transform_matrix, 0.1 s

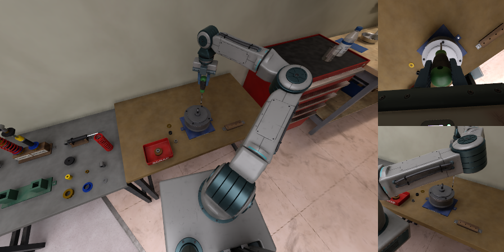R 595 -76 285, 0 1 -100, -47 -88 -1, 31. Base. Head -12 55. Camera -6 134 797, 55 -12 -82, -22 -98 0
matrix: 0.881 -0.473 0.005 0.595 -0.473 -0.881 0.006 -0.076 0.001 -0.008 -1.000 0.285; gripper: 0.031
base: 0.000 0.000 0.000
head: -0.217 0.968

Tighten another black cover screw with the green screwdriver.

matrix: 0.890 -0.456 0.005 0.595 -0.456 -0.890 0.007 -0.076 0.002 -0.009 -1.000 0.286; gripper: 0.022
head: -0.216 0.968
